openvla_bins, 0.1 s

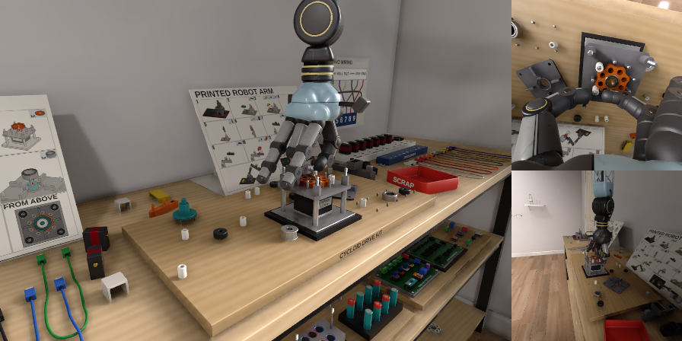R 118 1 637, 1 96 28, -70 21 -68, 16, tips 0 -21 158, 30 123 159, 0 18 160, -30 119 162. Camera 293, -1 -96 -29

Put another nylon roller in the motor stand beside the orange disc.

128 128 128 128 128 128 26 128 128 128 128 128 128 128 128 128 128 128 128
